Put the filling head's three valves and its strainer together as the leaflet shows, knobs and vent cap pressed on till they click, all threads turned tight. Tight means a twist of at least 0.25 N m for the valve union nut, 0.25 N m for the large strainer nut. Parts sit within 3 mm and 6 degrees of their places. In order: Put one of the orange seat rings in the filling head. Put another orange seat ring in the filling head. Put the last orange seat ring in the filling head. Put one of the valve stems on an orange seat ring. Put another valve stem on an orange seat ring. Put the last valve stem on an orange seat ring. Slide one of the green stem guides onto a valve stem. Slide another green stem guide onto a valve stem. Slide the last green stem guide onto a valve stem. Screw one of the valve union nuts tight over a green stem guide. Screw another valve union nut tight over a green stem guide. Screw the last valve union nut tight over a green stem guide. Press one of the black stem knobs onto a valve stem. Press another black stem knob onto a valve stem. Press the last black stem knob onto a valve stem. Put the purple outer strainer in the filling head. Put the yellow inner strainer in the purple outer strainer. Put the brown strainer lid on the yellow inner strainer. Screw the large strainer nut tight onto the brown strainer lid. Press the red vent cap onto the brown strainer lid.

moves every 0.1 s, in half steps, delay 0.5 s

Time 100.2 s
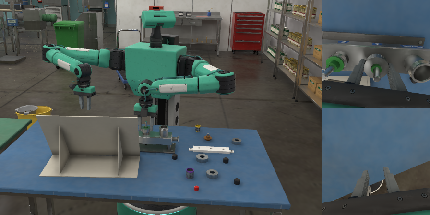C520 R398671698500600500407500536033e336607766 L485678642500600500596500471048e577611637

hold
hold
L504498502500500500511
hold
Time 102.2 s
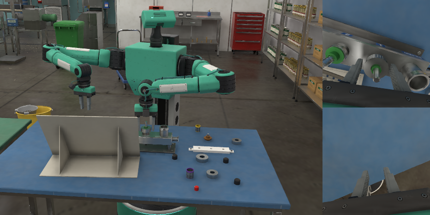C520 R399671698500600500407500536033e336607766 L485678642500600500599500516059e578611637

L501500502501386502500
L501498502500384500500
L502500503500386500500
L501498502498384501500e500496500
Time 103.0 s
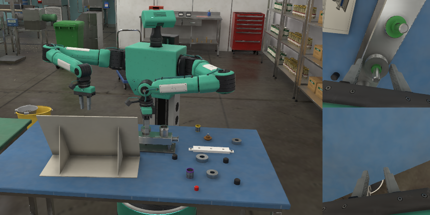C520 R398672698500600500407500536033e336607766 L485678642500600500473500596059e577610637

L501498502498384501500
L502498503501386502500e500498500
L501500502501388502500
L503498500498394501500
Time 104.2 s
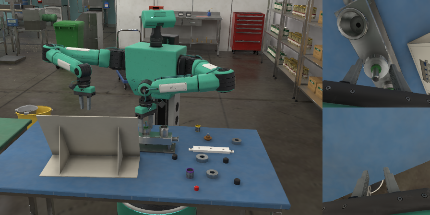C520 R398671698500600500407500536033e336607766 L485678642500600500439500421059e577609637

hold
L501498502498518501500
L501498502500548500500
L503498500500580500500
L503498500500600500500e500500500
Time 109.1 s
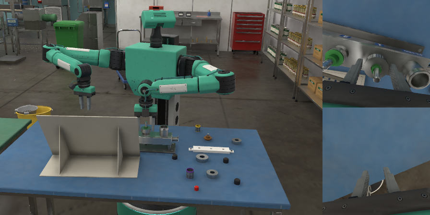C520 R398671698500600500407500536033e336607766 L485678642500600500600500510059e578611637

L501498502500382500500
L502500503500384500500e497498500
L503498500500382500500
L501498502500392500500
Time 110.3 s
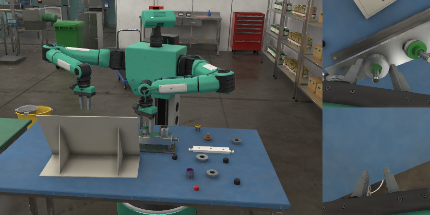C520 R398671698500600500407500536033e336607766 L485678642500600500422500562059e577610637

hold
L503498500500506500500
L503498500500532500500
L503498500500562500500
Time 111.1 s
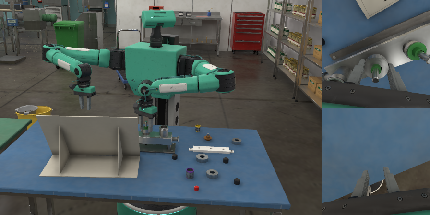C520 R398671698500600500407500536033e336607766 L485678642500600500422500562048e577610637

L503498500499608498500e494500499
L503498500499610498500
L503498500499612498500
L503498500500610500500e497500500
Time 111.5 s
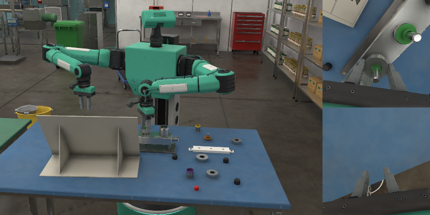C520 R398671698500600500407500536033e336607766 L485678642500600500468500595048e578611637

L503498500500608500500
L503498500499612498500
L503498500499610498500e494500499
L503498500500610500500
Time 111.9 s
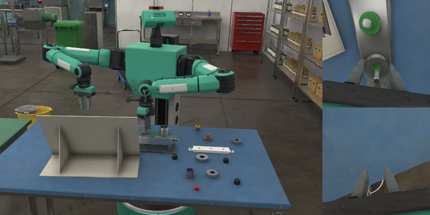C520 R398672698500600500407500536033e336607766 L485678642500600500546500589048e578611637

L503498500500612500500e497500500
L503498500500608500500
L503498500499584498500
L503498500499560498500
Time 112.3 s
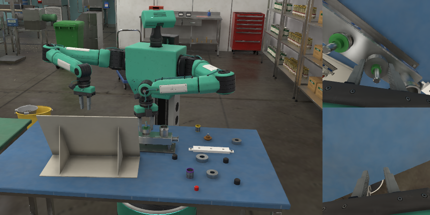C520 R398671698500600500407500536033e336607766 L485678642500600500596500528048e578612637

L503498500499550498500e494496499
L503498500500546500500
L503498500500530500500
hold
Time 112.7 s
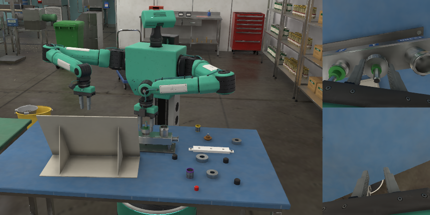C520 R398671698500600500407500536033e336607766 L485678642500600500587500451048e578611637

hold
L503498500499506498524
hold
hold
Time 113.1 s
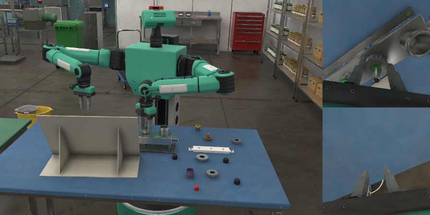C520 R398672698500600500407500536033e336607766 L485678642500600500562500422048e578611637

hold
L502494503498496501500
L504474502498474501500
L508450504500450500500
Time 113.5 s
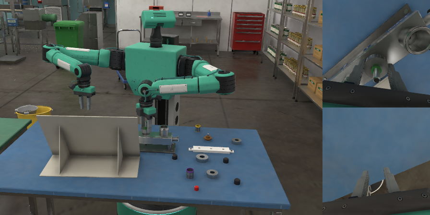C520 R398671698500600500407500536033e336607766 L485678642500600500559500419058e577611637

L522426506501434502500e523462510
L541418506500426500500e541456516
L566436509500420500500e563468525
L587466513500414500500e582488533
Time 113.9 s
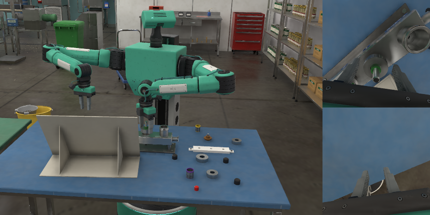C520 R398672698500600500407500536033e336607766 L485677642500600500560500420072e578610637

L599494516500410500500e595502540
L602510514500406500500e598508547
L601518515500402500500
L601522515500398500500
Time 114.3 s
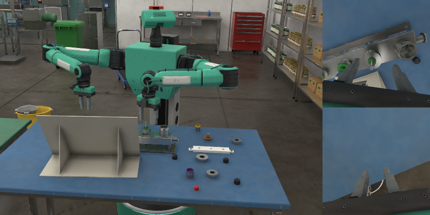C520 R398671698500600500407500536033e336607766 L489664642500600500587500451072e583604639

L601522515500396500500
L598524515501394502500
L598526515503394500500e582524578
L598528515502392499500e578524584
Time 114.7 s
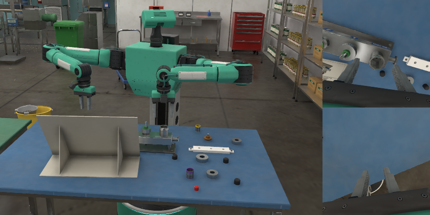C520 R399672698500600500407500536033e336607766 L511662645500600500597500523072e607604651

L598526515500390500500e572528591
L598528515500392500500e567530598
L598528515500394500500
L595528514500396500500
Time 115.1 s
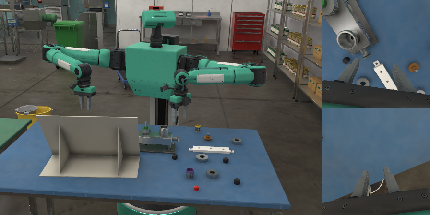C520 R399671698500600500407500536033e336607766 L530666648499600499562501578072e622609662

L597528513502398499500
L597528513502400499500
L598528515500404500500
L595528514500410500500e523524604
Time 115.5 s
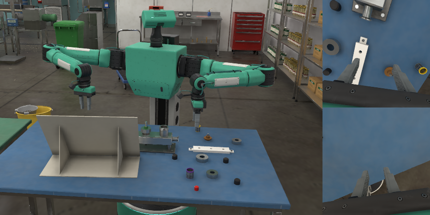C520 R399671698500600500407500536033e336607766 L551672651499600500487500599072e638615683

L595528514500416500500
L594530513500420500500
L590532514502426499500
L578532512500434500500e500508561
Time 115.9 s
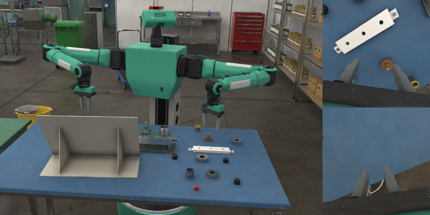C520 R399671698500600500407500536033e336607766 L571678653500600500423500564072e648620706

L560528509499454498500e499510544
L538518506499474498500e499506524
L518510504e499502508
hold
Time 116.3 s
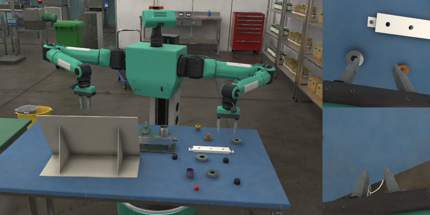C520 R399671698500600500407500536033e336607766 L592685656499600500400499505072e652624728

L500498503500500500500
hold
L498500501
L495518504
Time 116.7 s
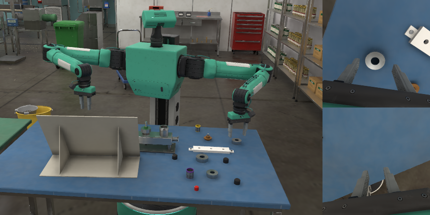C520 R399671698500600500407500536033e336607766 L605691658500600500405500470072e652626738

L492536506
L494538505
L497532502
L500518503
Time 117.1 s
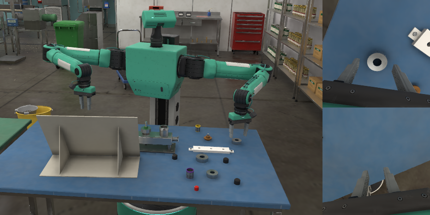C520 R399671698500600500407500536033e336607766 L606692658500600500405500469072e652626739

hold
hold
hold
hold
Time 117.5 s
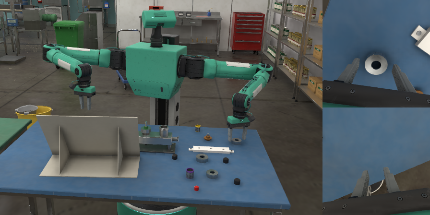C520 R399671698500600500407500536033e336607766 L605699659500600500405500469072e652624736

hold
L498498501
hold
hold
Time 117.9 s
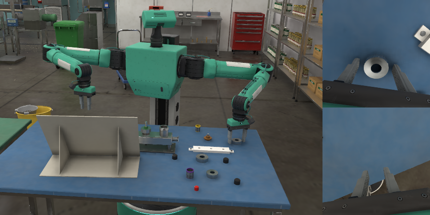C520 R399671698500600500407500536033e336607766 L605700659500600500405500469072e652624736

hold
L498496501500500500462
hold
L500498503
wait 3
L497490502e499508498
L491472502
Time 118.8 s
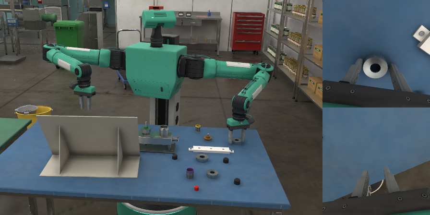C520 R399671698500600500407500536033e336607766 L604700659500600500405500469050e652624736

L470454498500496500500
L439444497500492500500
L413446492499490498500
L400454492500488500500e494496411
L396458490500486500500
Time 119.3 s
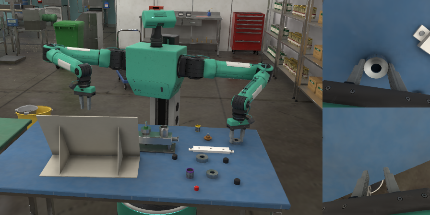C520 R399671698500600500407500536033e336607766 L604700659500600500405500469049e652625736

L395460493500484500500
L393462493498484501500
L394462491500484503500
L394460491501482502500
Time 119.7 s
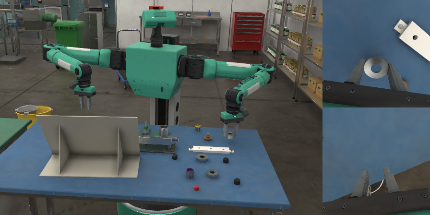C520 R399671698500600500407500536033e336607766 L593689658500600500407500464049e652624729

L397462492500482500500
L394462491500482500500e432458381
L394462491500482503500e421452389
L394460491498480501500e416452396
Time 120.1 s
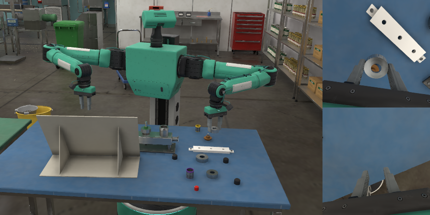C520 R399671698500600500407500536033e336607766 L571681655501600500411501454049e648621706

L394462491500480500500
L393464490500482500500
L395468489500482503500
L393470490500482503500
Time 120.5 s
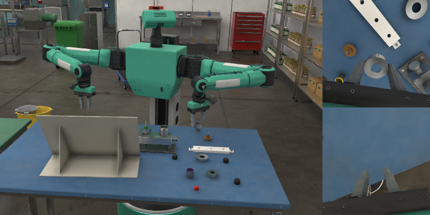C520 R399671698500600500407500536033e336607766 L548674653501600500418501443049e636614680

L391472491498482501500e392468437
L391474491498482501500e390466447
L390474490500482500500e386468455
L393476490500484500500
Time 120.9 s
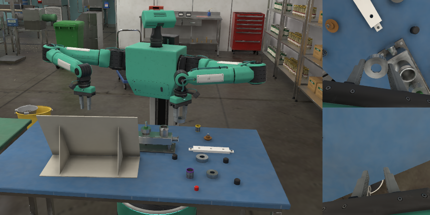C520 R399671698500600500407500536033e336607766 L525666650501600500427501432049e617605659

L390476490498486501500
L393484490500486503500
L396494490500488503500
L414506491498490501500e410498489
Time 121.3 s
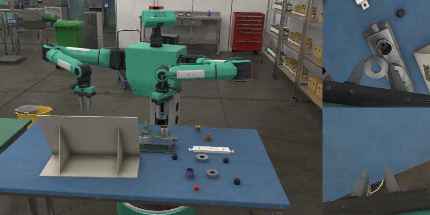C520 R399671698500600500407500536033e336607766 L502661647500600500437500422049e594598645

L439512494498494501500e437502494
L469510496e465504497
L492504499
hold
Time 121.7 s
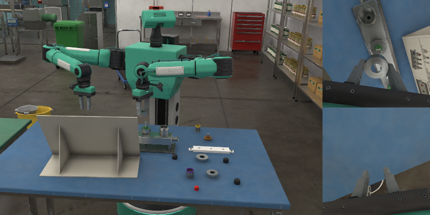C520 R398671698500600500407500536033e336607766 L478657645501600500446501416049e571594638

hold
hold
hold
L503498500
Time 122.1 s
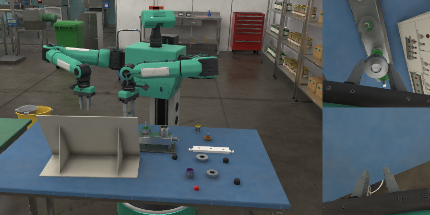C520 R398672698500600500407500536033e336607766 L464659643500600500450500413049e557594637

L506498501
hold
hold
hold
L501516502
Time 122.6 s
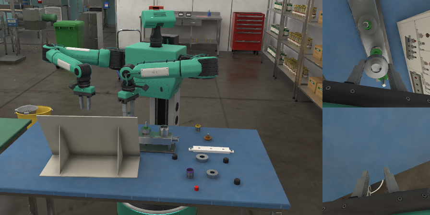C520 R398672698500600500407500536033e336607766 L464659643500600500450500413049e556594637

L501536502
L501548502
L501550502
L501548502
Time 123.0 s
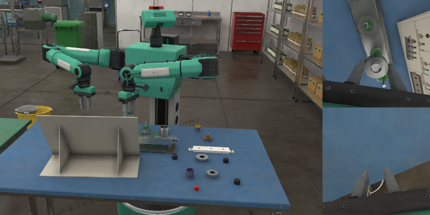C520 R398671698500600500407500536033e336607766 L464659643500600500450500413049e557594637

L501542502
L503530500
L504520502
L503508500
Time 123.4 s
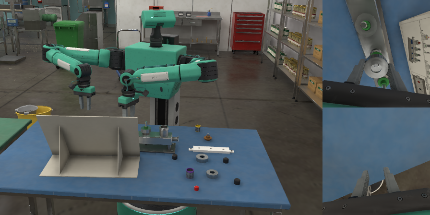C520 R398672698500600500407500536033e336607766 L464667643500600500450500413049e556597636

L501502502500504500500
L503500500500532500500e497502500
L503500500500566500500
L503500500500594500500e497504500
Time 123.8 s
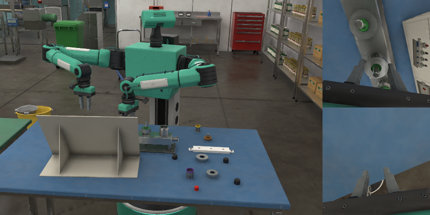C520 R398672698500600500407500536033e336607766 L464676643500600500450500413049e555602635

L503500500500610500500
L503500500500616500500
L503500500500618500500e499512498
L503500500499618498500
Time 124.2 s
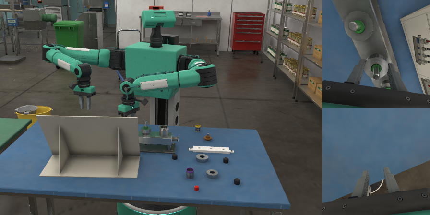C520 R398671698500600500407500536033e336607766 L464676643500600500437500423049e555603635

L503500500499620498500
L503500500499620498500e494508499
L503500500499618498500
L503500500499618498500
